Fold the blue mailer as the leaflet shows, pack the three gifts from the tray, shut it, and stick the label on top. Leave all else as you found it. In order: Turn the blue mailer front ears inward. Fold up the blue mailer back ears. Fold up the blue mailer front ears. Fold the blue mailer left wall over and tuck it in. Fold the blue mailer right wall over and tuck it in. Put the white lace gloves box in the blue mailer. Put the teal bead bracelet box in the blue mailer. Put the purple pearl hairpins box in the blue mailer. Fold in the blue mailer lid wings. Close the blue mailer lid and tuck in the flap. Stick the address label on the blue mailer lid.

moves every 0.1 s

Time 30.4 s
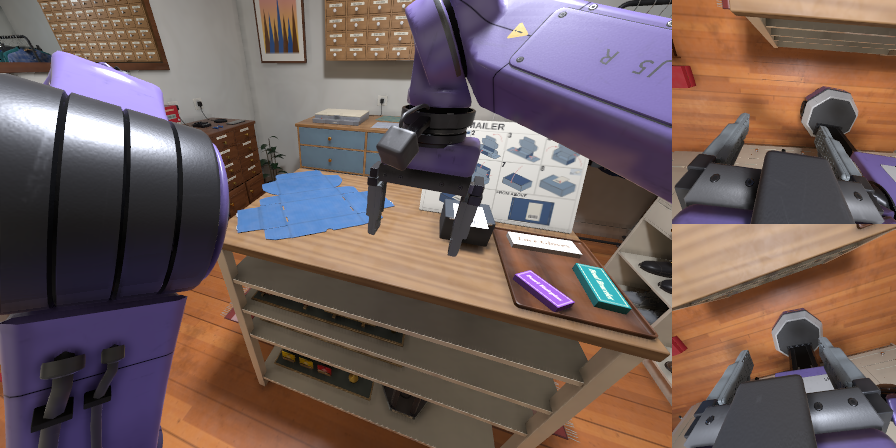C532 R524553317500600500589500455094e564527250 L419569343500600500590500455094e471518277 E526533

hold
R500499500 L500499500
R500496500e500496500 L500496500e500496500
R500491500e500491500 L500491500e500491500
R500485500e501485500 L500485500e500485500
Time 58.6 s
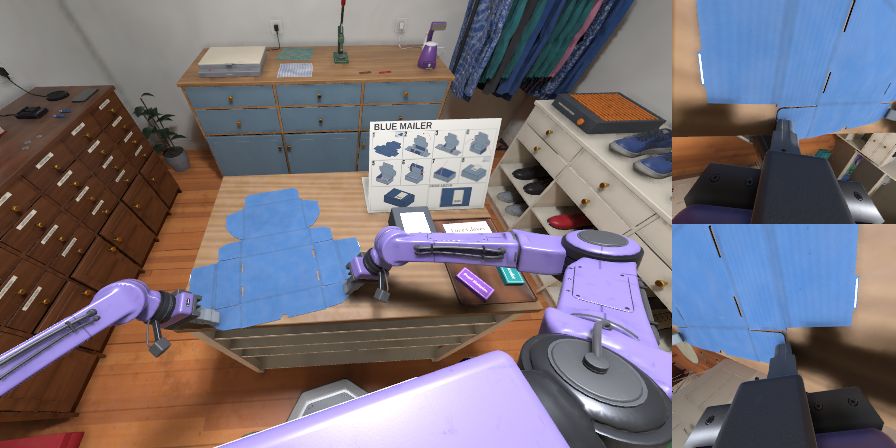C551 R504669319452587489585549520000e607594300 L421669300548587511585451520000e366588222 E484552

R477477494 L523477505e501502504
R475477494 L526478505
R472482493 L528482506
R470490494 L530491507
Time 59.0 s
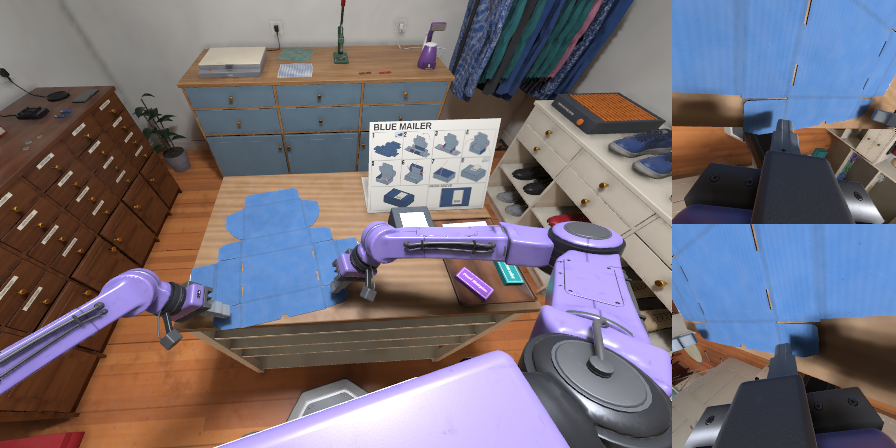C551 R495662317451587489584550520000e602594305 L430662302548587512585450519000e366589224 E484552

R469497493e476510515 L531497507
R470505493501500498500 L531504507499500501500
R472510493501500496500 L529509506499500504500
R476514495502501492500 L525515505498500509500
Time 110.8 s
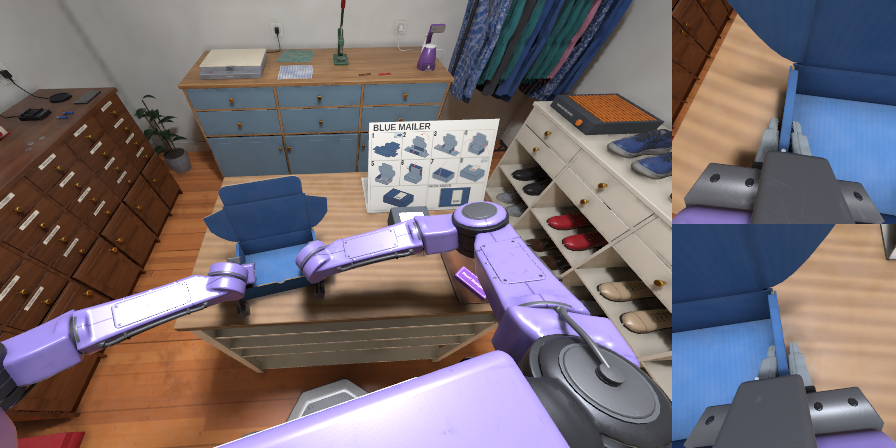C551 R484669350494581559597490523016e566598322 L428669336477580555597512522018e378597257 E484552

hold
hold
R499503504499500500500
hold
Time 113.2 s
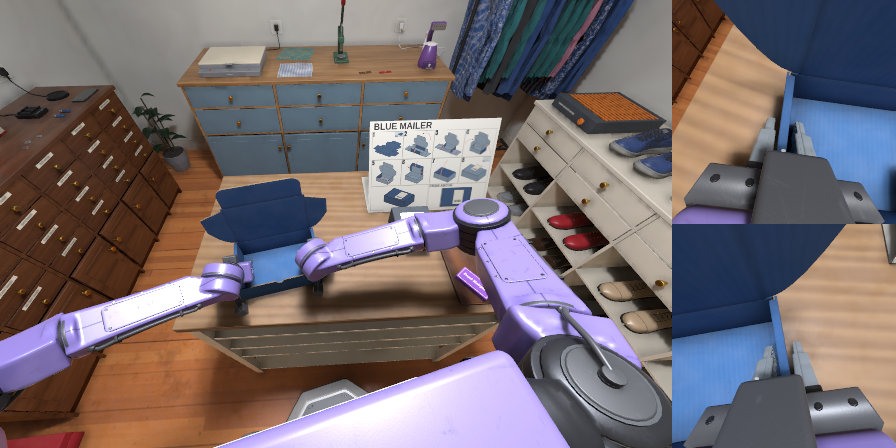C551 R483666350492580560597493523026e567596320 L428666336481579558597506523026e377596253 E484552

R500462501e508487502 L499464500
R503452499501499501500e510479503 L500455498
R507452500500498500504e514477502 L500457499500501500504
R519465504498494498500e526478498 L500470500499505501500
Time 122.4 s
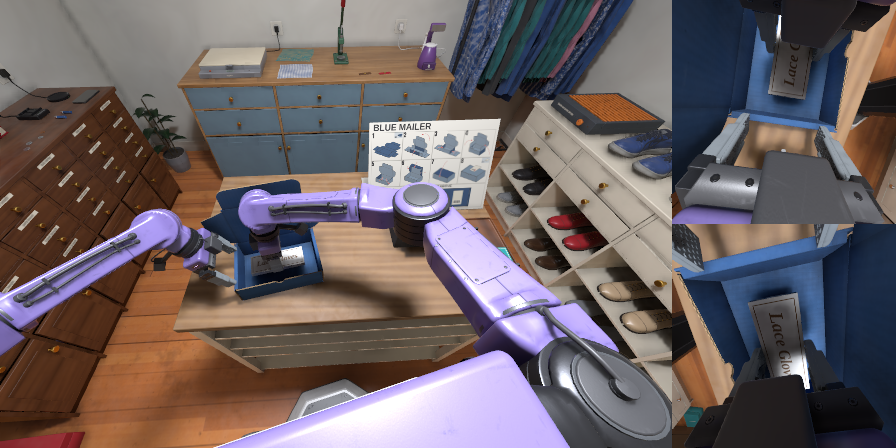C551 R455662339500600500475500597056e535588320 L427656331537592510523501403093e373586251 E484552

R501531503500499500500
R501516502
R501507502500500500515
hold
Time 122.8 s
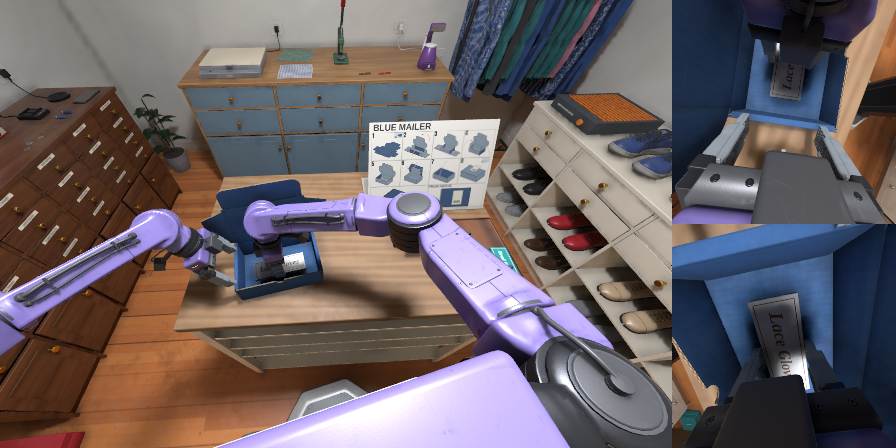C551 R455669339500600500475500597056e533591320 L427656331537592510523501403093e373586251 E484552

hold
hold
R500497501
R500484501e504495503
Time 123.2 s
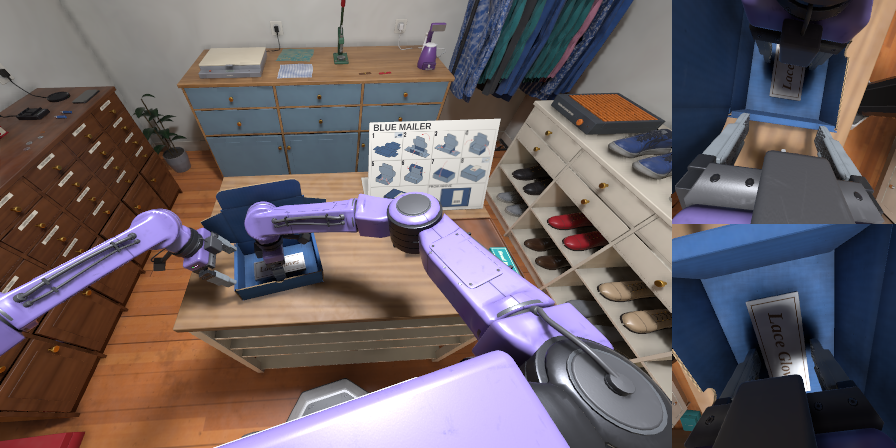C551 R456670339500600500475500597071e534592319 L427655331537592510523501403093e373586251 E484552

R499468501500500500497e506486505
R500453502e506478507
R502447502e509473506
R510454501499503499500
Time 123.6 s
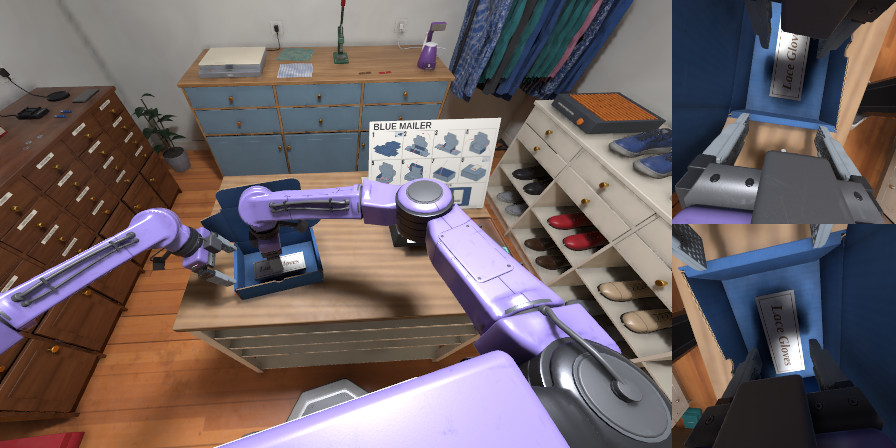C551 R456655339499600500475500597068e537584322 L427655331537592510523501403093e373586251 E484552

R520466501499506499500
R539483501499512499500
R554493502500517500500e554487508
R567498502500521500503e566491504
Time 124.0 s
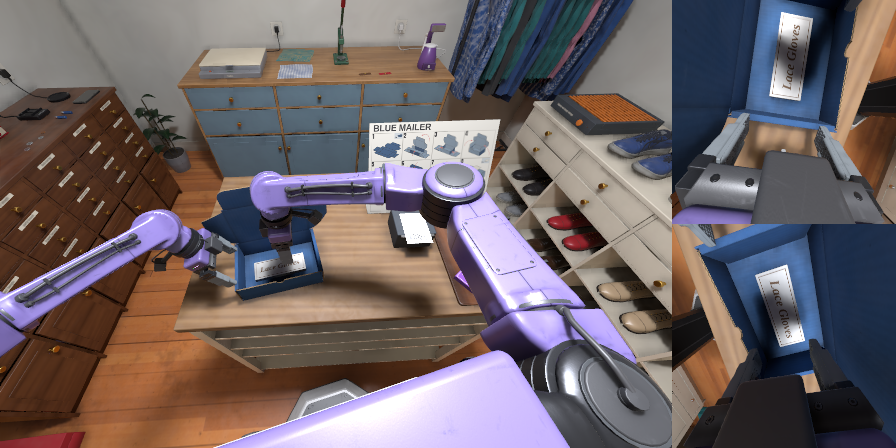C551 R468646339500600500487500599068e549578324 L427656331537592510523501403093e373586251 E484552

R573500501499523500500e570493498
R575500501499523499497e570492492
R575501501499523499500e568493486
R575501501499523499500e569495479
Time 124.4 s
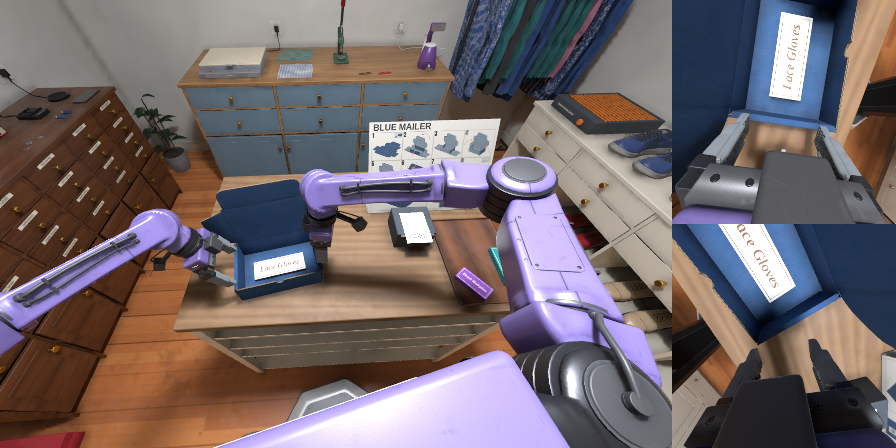C551 R493646339499600501515500599067e574575322 L427656331537592510523501403093e373586251 E484552

R575501501499524499500e567495473
R575501501499524499500e565498467
R575501501499524499500e560500462
R575500501499523499500e557503457
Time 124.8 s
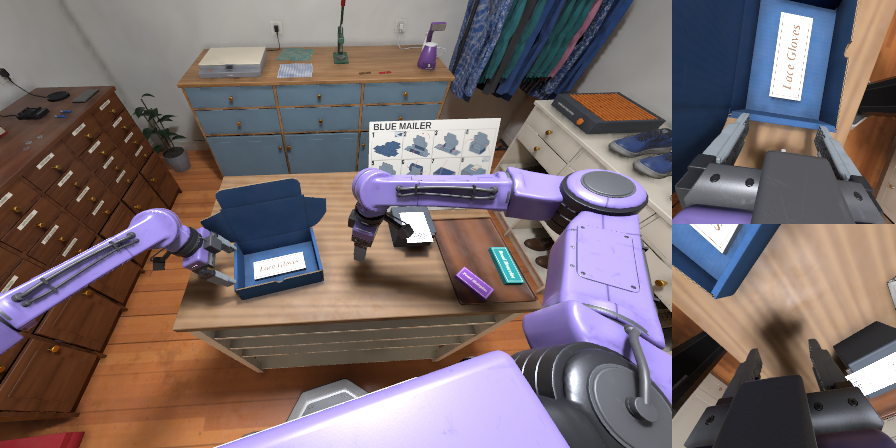C551 R520645339499600500543500590067e598573311 L427655331537592510523501403093e373586251 E484552

R575501501499523499500
R575501501499523499500
R576501501499524499500
R575501501499524499500
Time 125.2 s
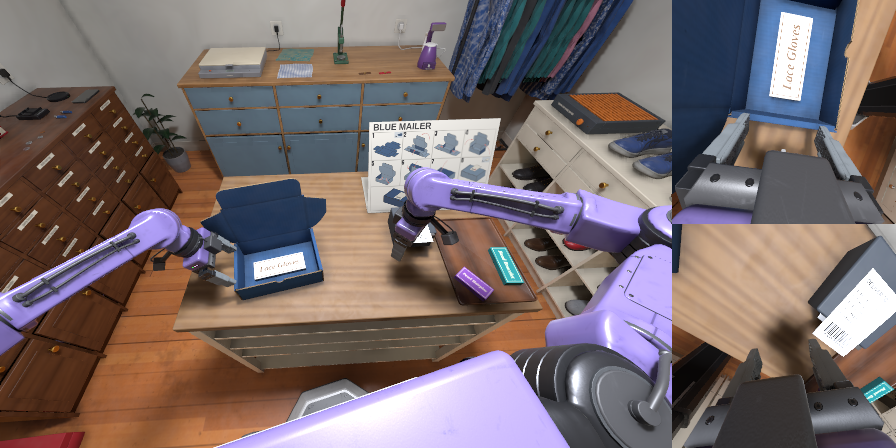C551 R547645339499600500567500575067e615575293 L427655331537592510523501403093e373586251 E484552

R575501501500524499500
R575501501500523499500
R576500501500523499500
R576500501499523499500
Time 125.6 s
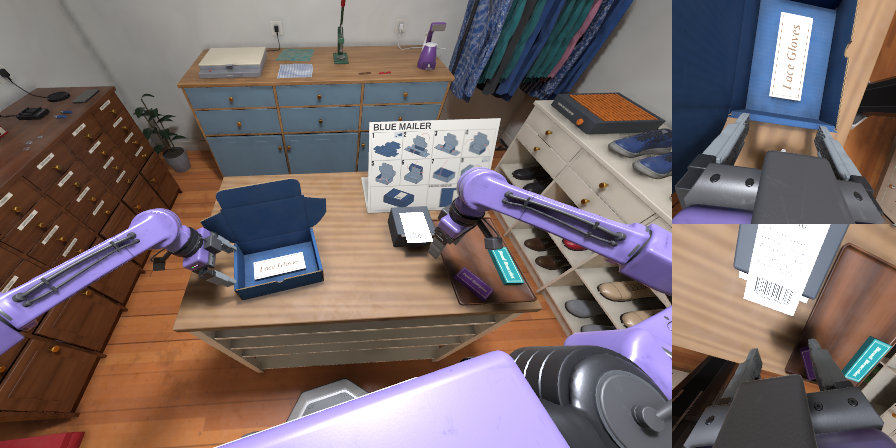C551 R573644339499600500585500553067e625578274 L427655331537592510523501403093e373586251 E484552

R576501501499524499500
R576501501499524499500
R575501501500524499500
R573504501500522499500
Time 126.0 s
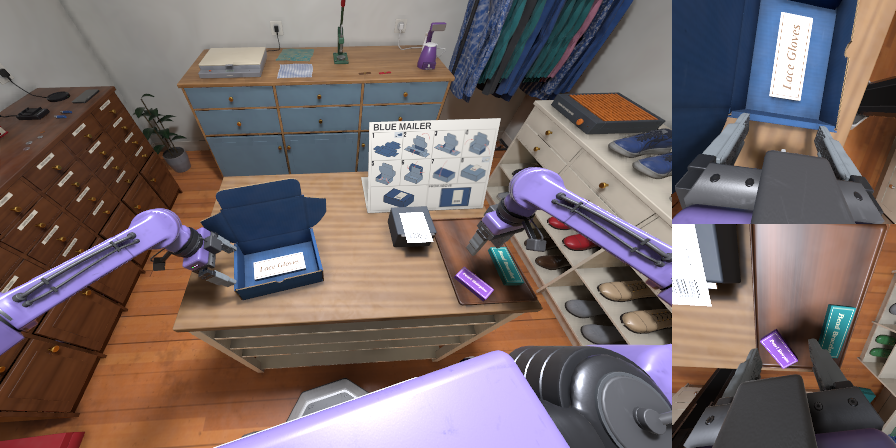C551 R600644339500600500597501526067e628581261 L427655331537592510523501403093e373586251 E484552

R567510501500521499500e502499484
R555522501500517499500
R541533500499513499500
R524539501500507499500
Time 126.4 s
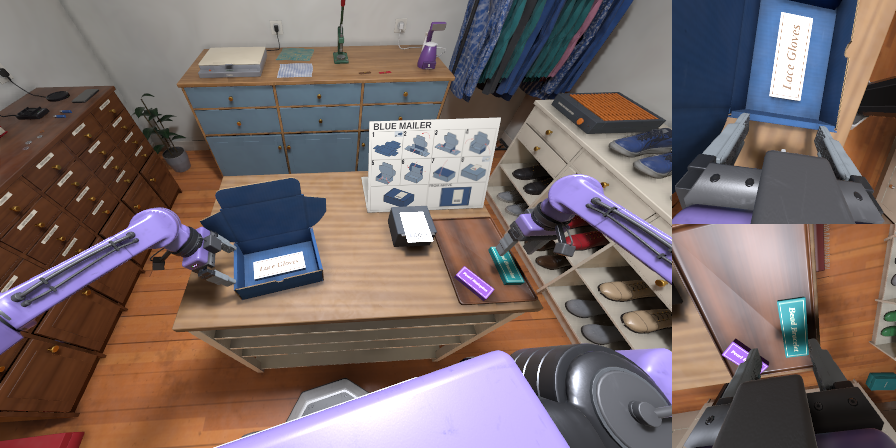C551 R621650339500600500600500504067e628581257 L427654331537592510523501403093e373586251 E484552

R512537501500504499500
R504525501
hold
R499503501
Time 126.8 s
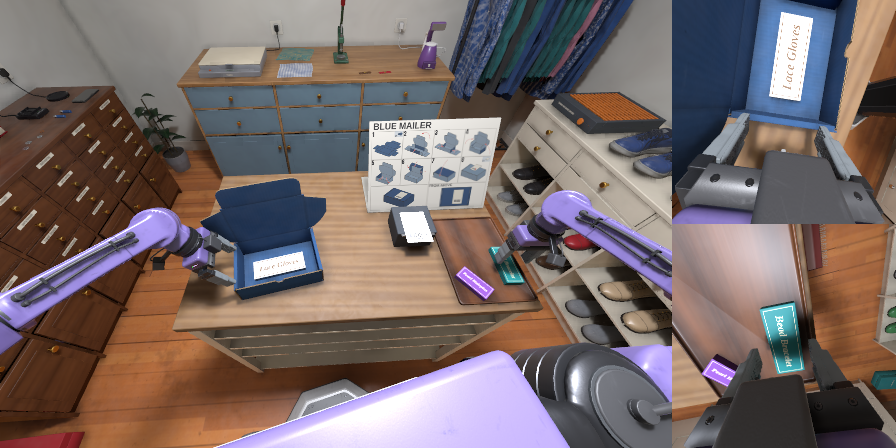C551 R624660339500600500600500500067e628581259 L427655331537592510523501403093e373586251 E484552

hold
hold
R500509502
R500518502500499500500
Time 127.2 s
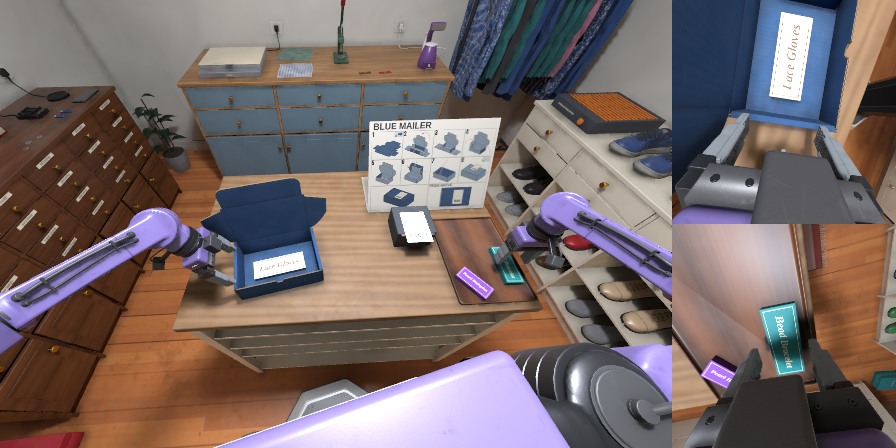C551 R624662339500600500600500500067e628581260 L427655331537592510523501403093e373586251 E484552

R500522502
R500519501500499500478
R499512501
R499507501
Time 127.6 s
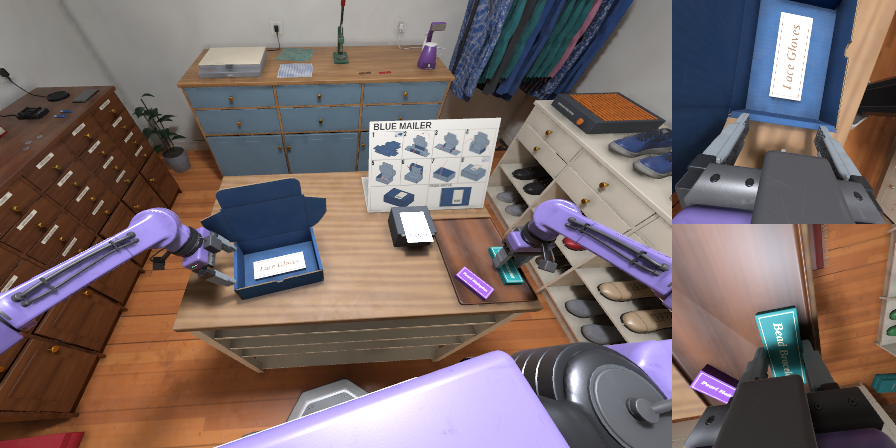C551 R625667340500600500600500501049e628581262 L427655331537592510523501403093e373586251 E484552

hold
R500506500
R500506500499500501495
hold
hold
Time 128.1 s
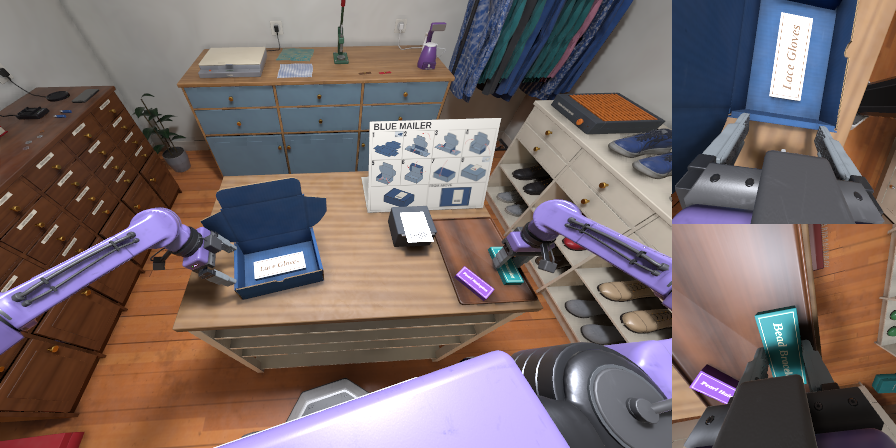C551 R625667340500600500600500501049e628581263 L427655331538592510523501403093e373586251 E484552

R500503500
R500492500
R500478500
R499463502
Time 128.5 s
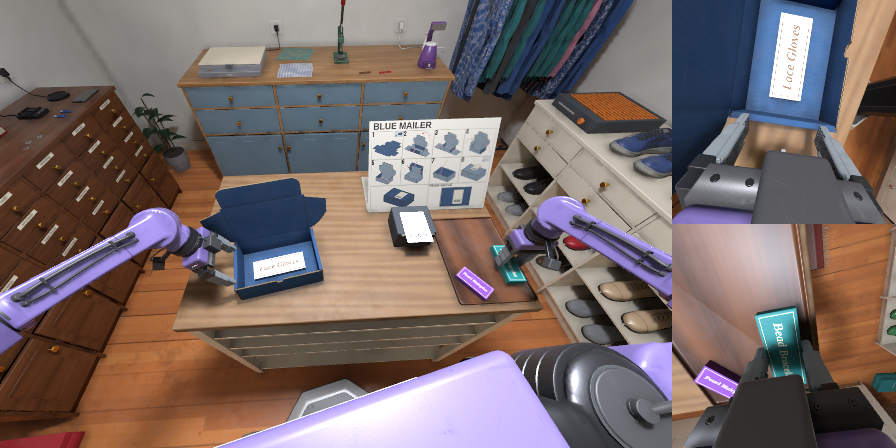C551 R625663339500600500600500501048e627581261 L426654331537592510523501403093e372586251 E484552

R499457501
R498468501
R499484501500500499500
hold
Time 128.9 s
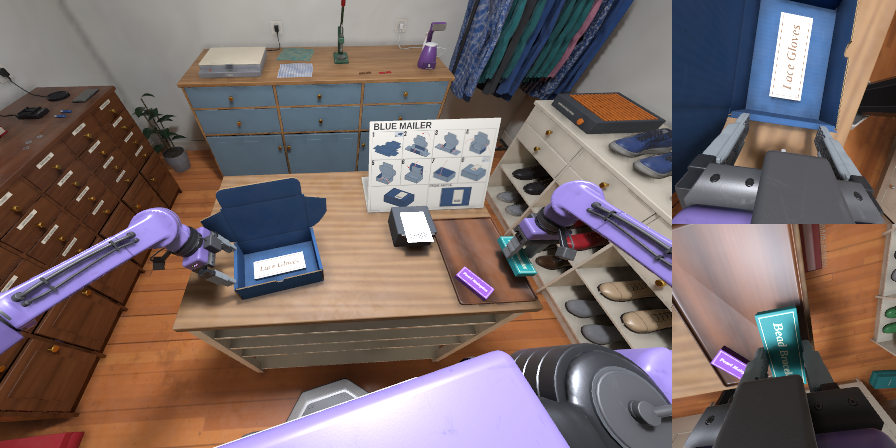C551 R625653339500600500600500501048e628581258 L427655331537592510523501403093e373586251 E484552

hold
hold
R496488501500499500500
R490476501500498500500
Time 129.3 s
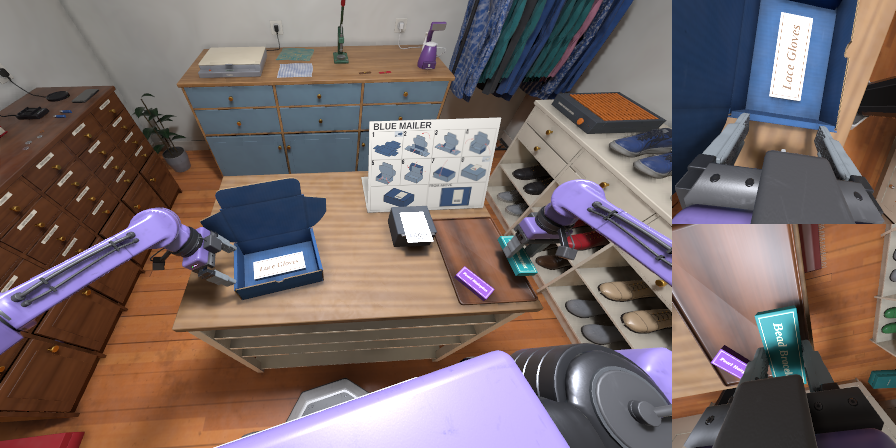C551 R624651339500600500600500502048e628581257 L427655331537592510523501403093e373586251 E484552

R475472501500493500500
R460479501499488500500
R443489502499483500500
R433496502499480500500
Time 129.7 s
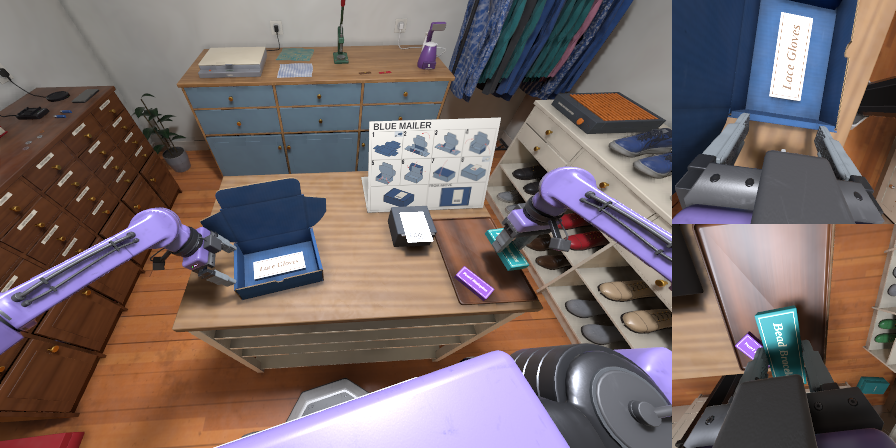C551 R609644339501600500599499517048e628580258 L427655331537592510523501403093e373586251 E484552

R426500501500478501500
R425500501500477501500
R425500501500477501500
R425500501500477500500
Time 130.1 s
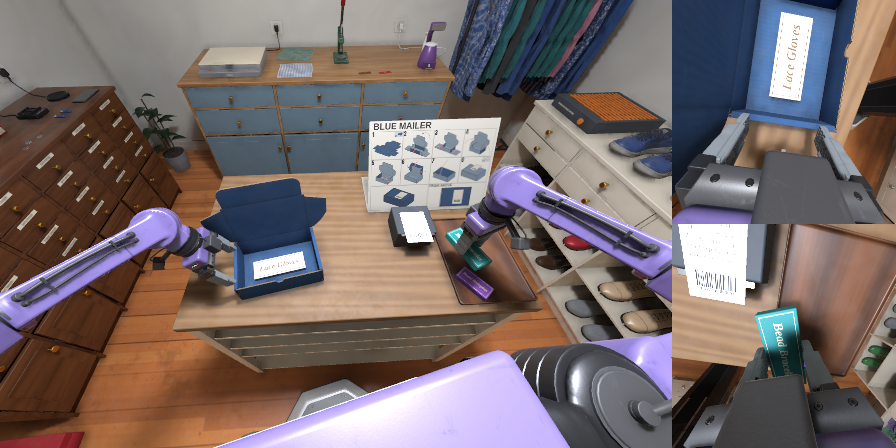C551 R583643339500600500590500544048e627579267 L427655331537592510523501403093e373586251 E484552

R425501501500477500500
R425500501500477501500
R425500501499477501500
R425500501499477501500
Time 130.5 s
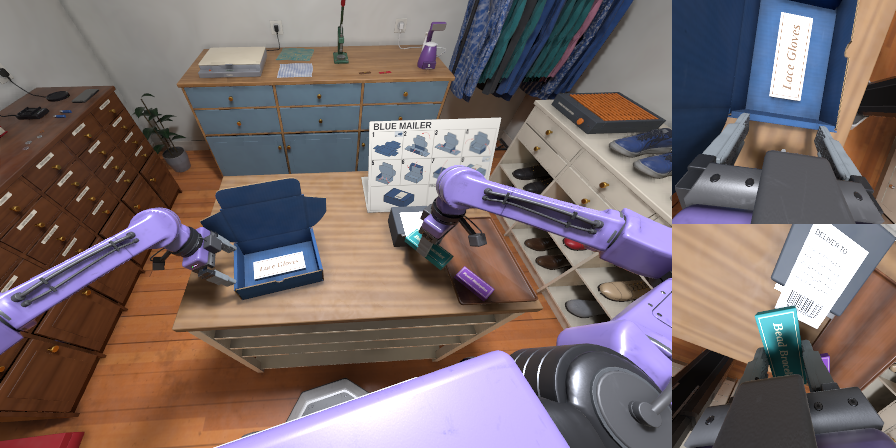C551 R556644339500600500574500568048e621577284 L427655331537592510523501403093e373586251 E484552

R424500501500477500500
R425500502500477500500
R425500502500477501500
R425501502500477501500e449495547
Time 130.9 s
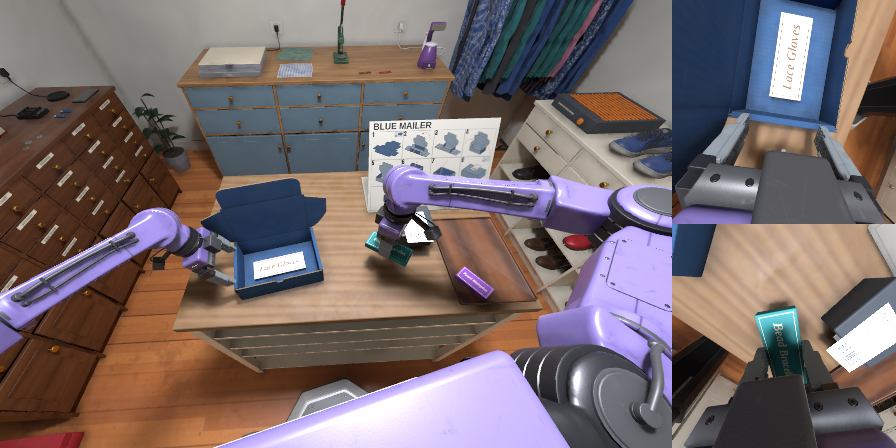C551 R530643339501600499551500586048e607573304 L427655331537592510523501403093e373586251 E484552

R425501501500478501500e444499543
R424501501500478501500e441500538
R424500502500477501500e436500533
R424500502500477501500e434502527
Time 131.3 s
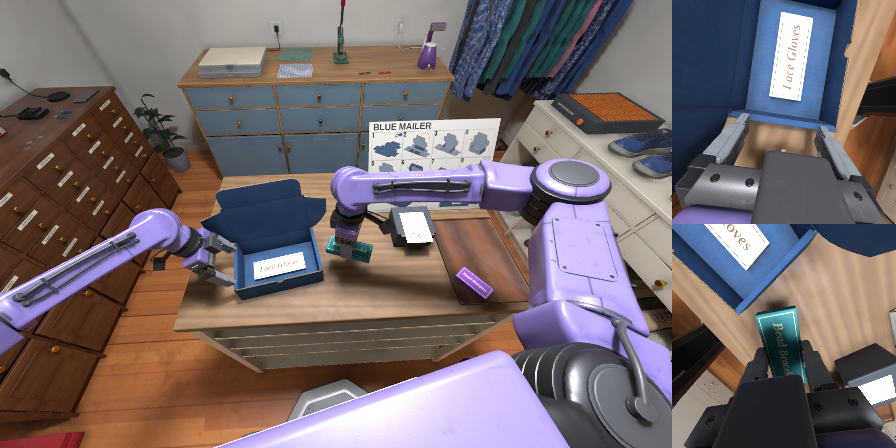C551 R503644339501600499525500597048e585573318 L427655331537592510523501403093e373586251 E484552

R425500502500477501500e433505521
R425500502500477501500e432508515
R424500502501477501500e431510509
R425501502501478501500e430510504
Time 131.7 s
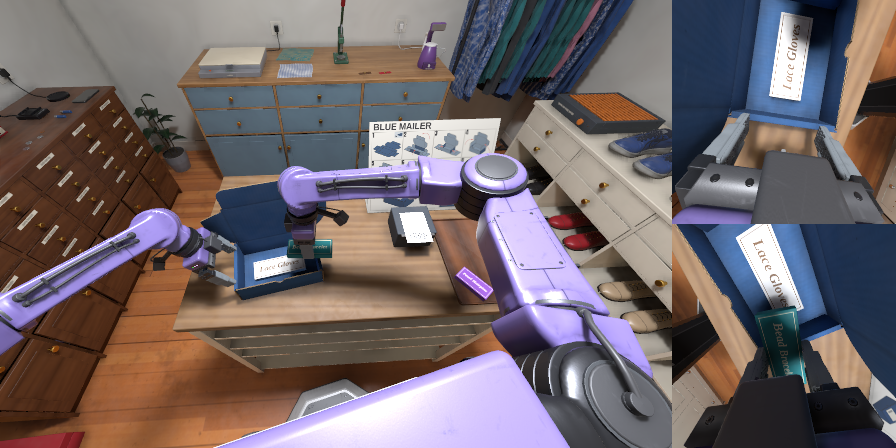C551 R477644339501600499497501600048e561575324 L427655331537592510523501403093e373586251 E484552

R432504502501480501500e437512497
R442508502500483501500e445513493
R459521503500487501500e459518492
R474533503500492501500e473523492
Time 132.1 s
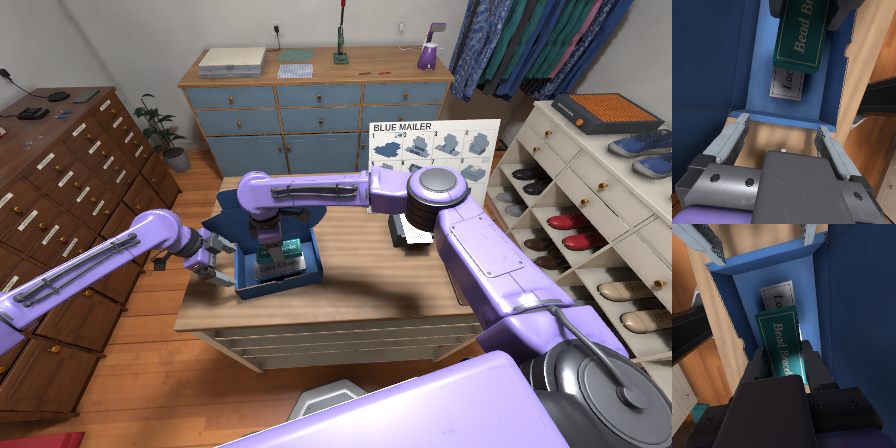C551 R458649339501600499477501597048e540580323 L427655331537592510523501403093e373586251 E484552

R488546503
R495549503
R500542503
R501529503
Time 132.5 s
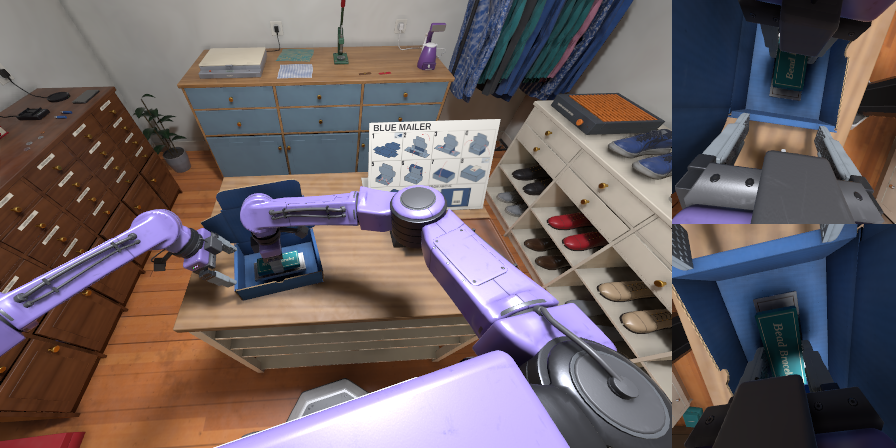C551 R455664339500600499475501597048e534588320 L427656331537592510523501403093e373586251 E484552

R501515503
R500507502500500500514
hold
hold
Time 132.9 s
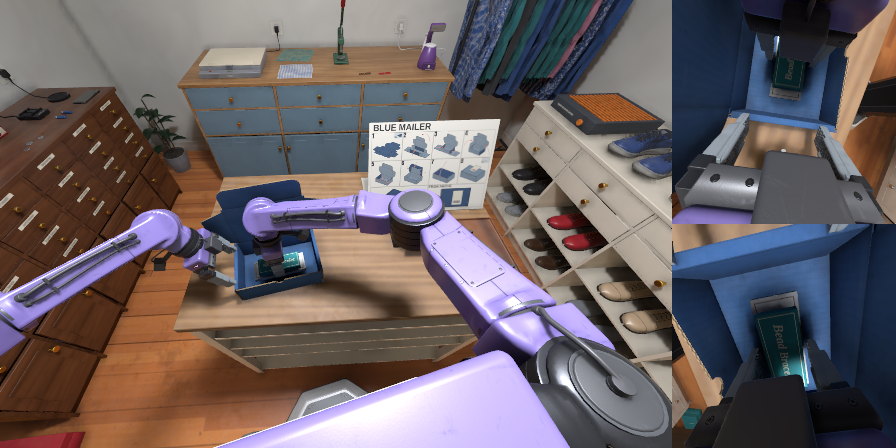C551 R455667339500600499475501597062e534590320 L427656331537592510523501403093e373586251 E484552

hold
R500498501
R500483501e504494503
R500467502e506484505
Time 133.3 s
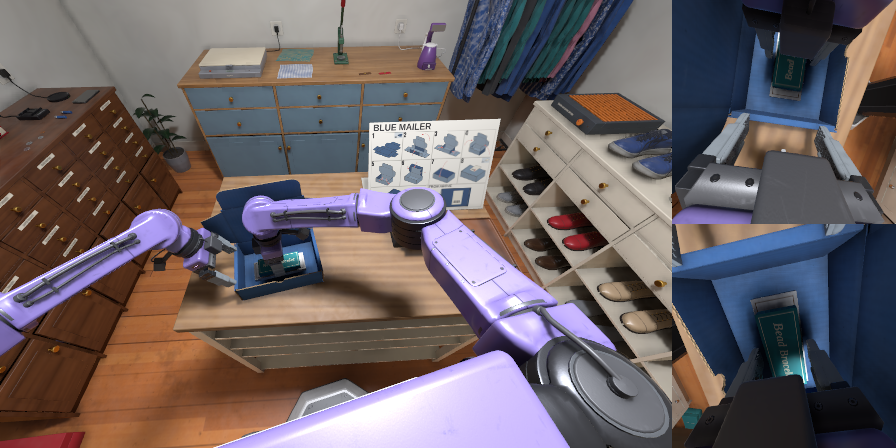C551 R456663339500600500475500597062e534589320 L427655331537592510523501403093e373586251 E484552

R502454502e511478506
R507452501500502500500e512474507
R520463499500505500500e524477508
R535477498500508499500e539482508
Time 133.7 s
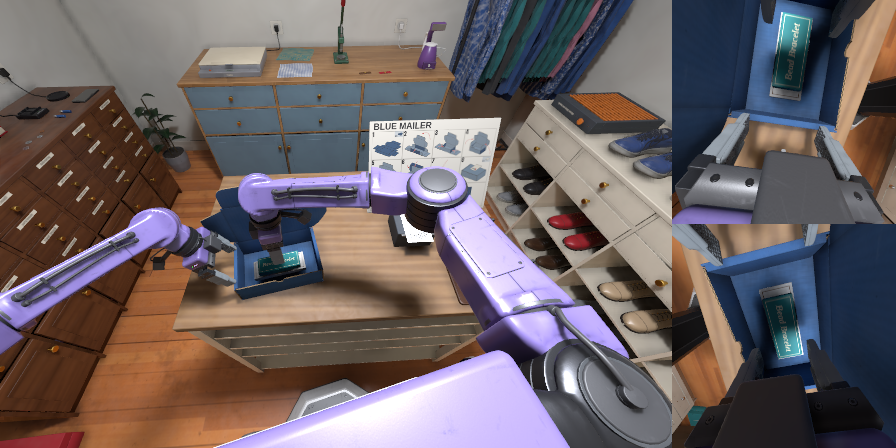C551 R460647339499600500478500598062e540580323 L427655331537592510523501403093e373586251 E484552

R554490496499512499500e554486508
R568497494499515499500e567489504
R576500493499518500500e574491498
R578500493499518500500e575492491
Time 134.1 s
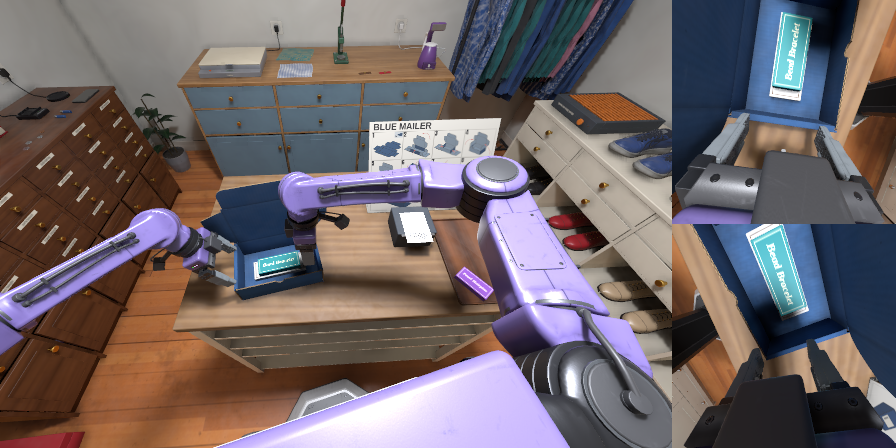C551 R483645336499600501497499600062e562576324 L427655331537592510523501403093e373586251 E484552

R578501493499519499500e574494484
R579501493499518499500e574495476
R579501492499518499500e571497469
R579501492499518499500e570500461
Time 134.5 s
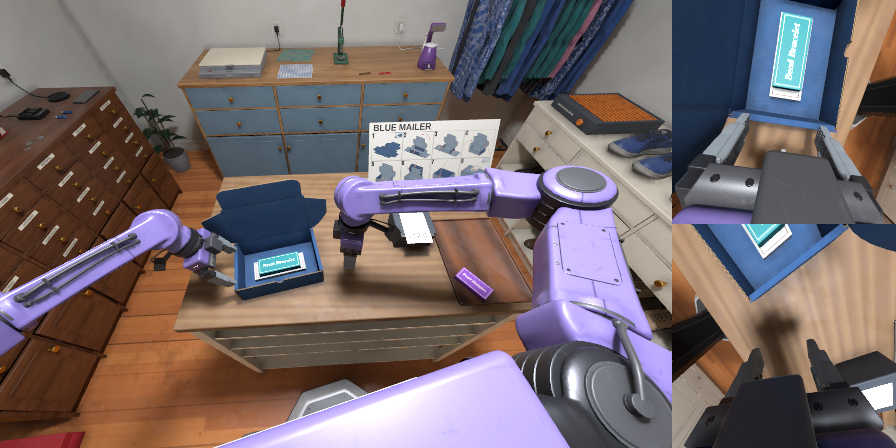C551 R511646334499600501519500598062e589575317 L427656331537592510523501403093e373586251 E484552

R578501492499518499500e565501454
R578500493499519499500e562505447
R578500493499518499500
R579500493499518499500
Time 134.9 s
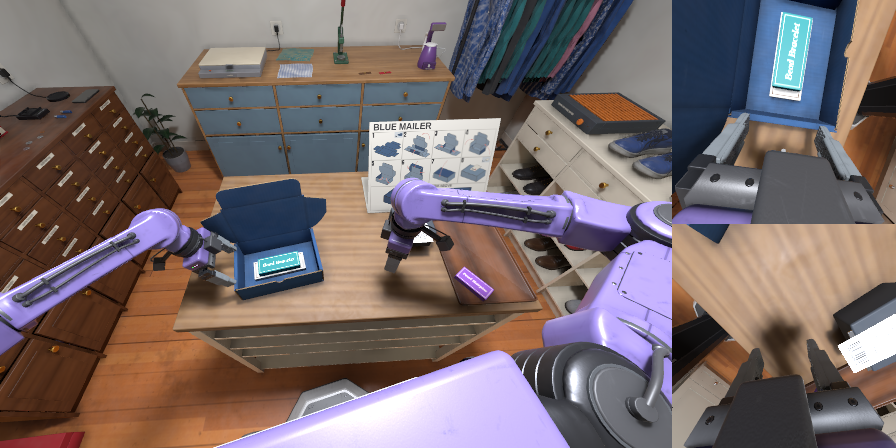C551 R539645331499600500540500591062e612575298 L427655331537592510523501403093e373586251 E484552

R579501493499518499500
R579501493499519499500
R578500493499518499500
R578501492499518499500
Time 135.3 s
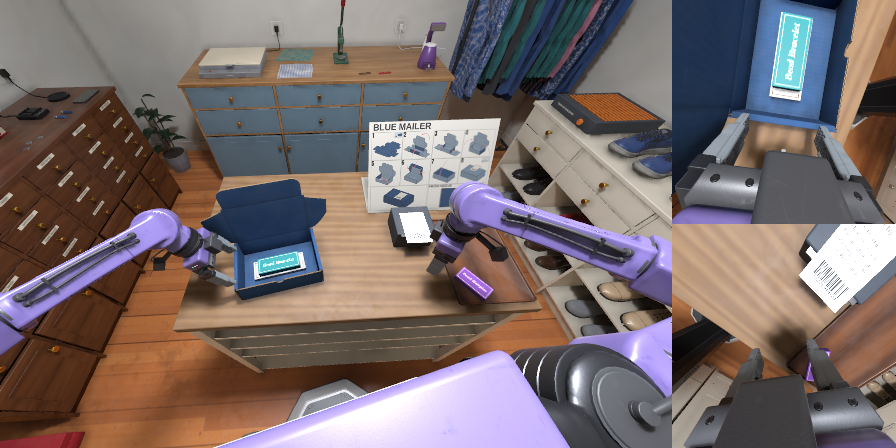C551 R567644328499600500560500580062e625578273 L427655331537592510523501403093e373586251 E484552

R576503492499518499500
R573509493499517499500
R560521495499514499500
R546534496499510499500
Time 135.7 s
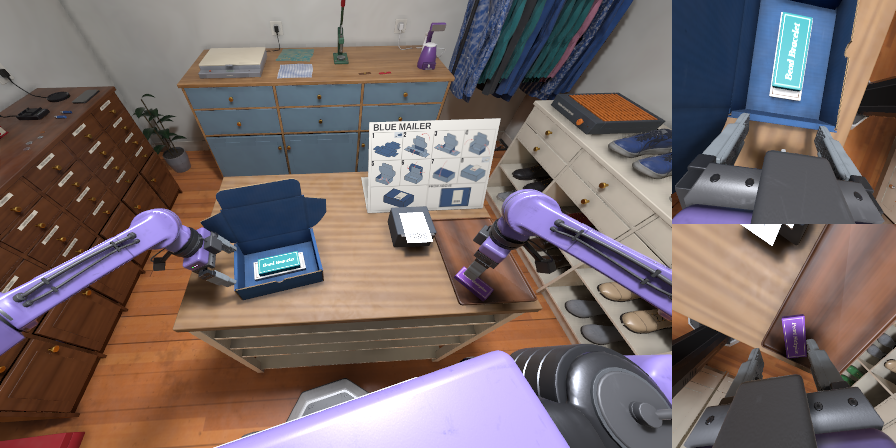C551 R591648325499600500574501567062e628582253 L426655331537592510523501403093e373586251 E484552

R527541498500506499500
R514539499500503499500
R504526500
R501512501500501499500
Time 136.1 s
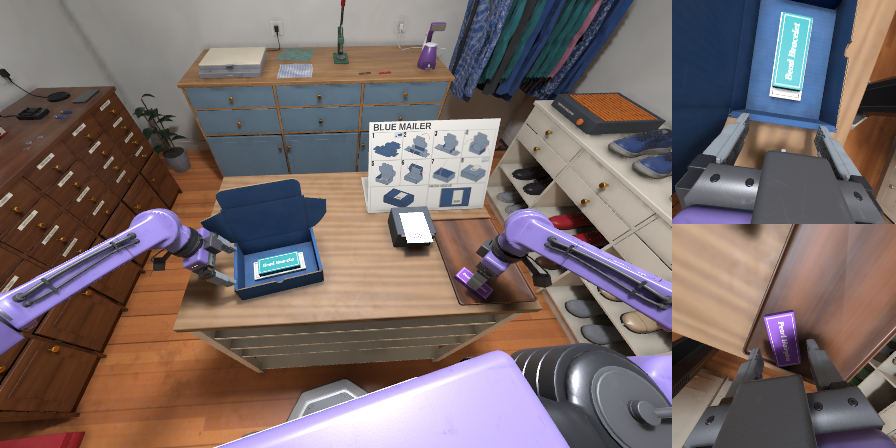C551 R596661325499600500577501564062e628582251 L427655331537592510523501403093e373586251 E484552

hold
hold
hold
R499511501
R499521501500501500500
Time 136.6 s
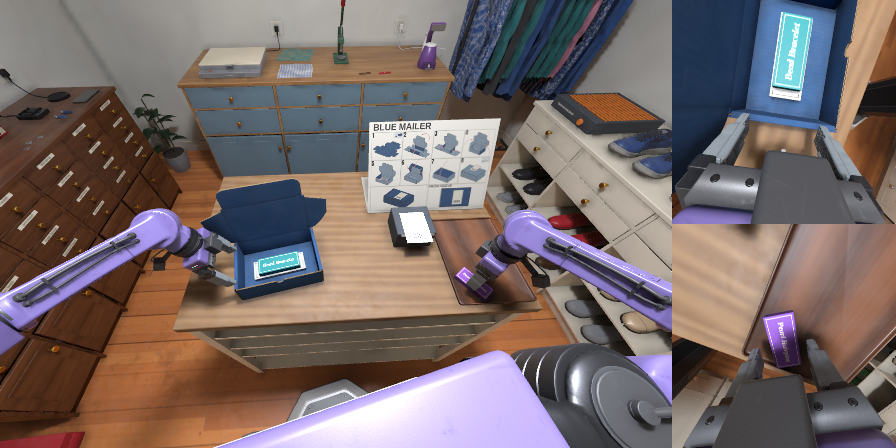C551 R596661325500600500577500564062e628582252 L427655331537592510523501403093e373586251 E484552

R499526501
R500521501500500500478
R499513501500500500500
R499507501
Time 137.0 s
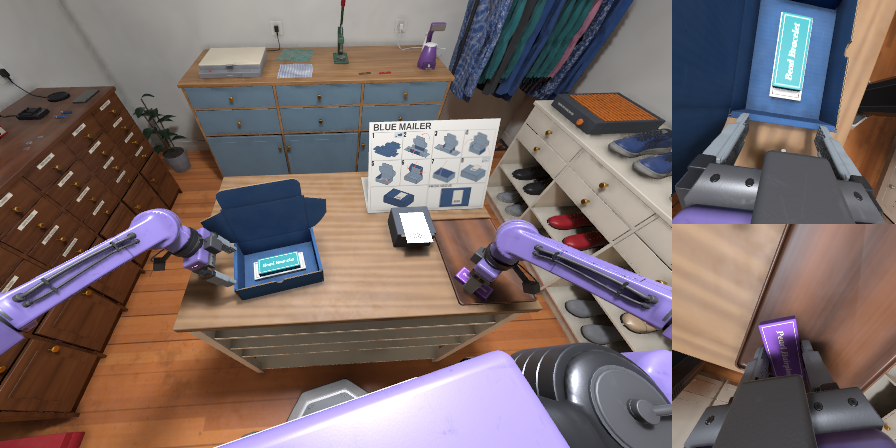C551 R596669325500600500577500564044e628582255 L427655331537592510523501403093e373586251 E484552

R499504501
hold
R499504501500500500495
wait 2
R499502501
R500491501
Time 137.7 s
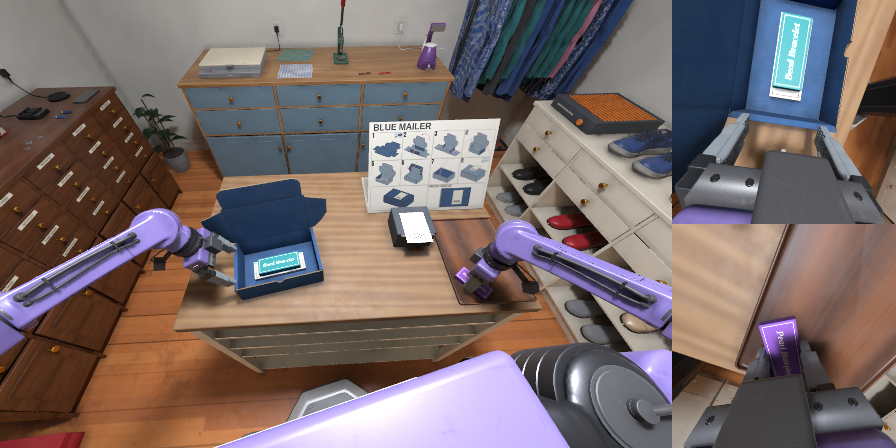C551 R596669325500600500577500563043e628582255 L427655331537592510523501403093e373586251 E484552

R499477501
R500462501
R499457501
R499469501
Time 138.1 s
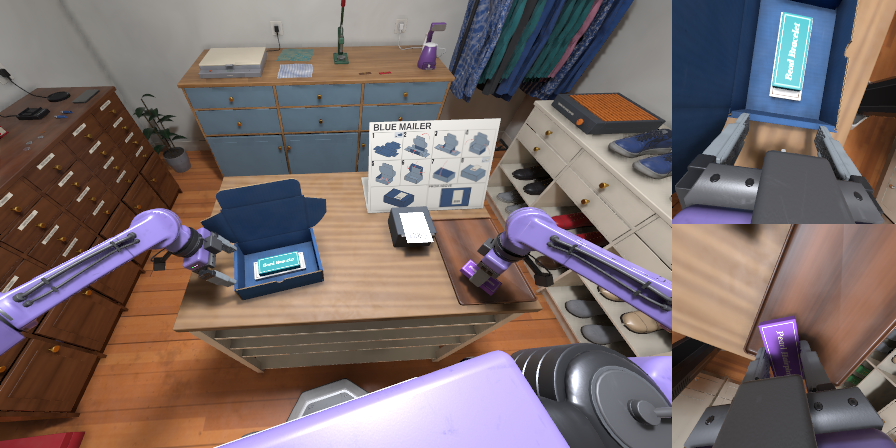C551 R596657325500600500577500563043e628582250 L427655331537592510523501403093e373586251 E484552

R499485501
hold
hold
R496486502 L499509499
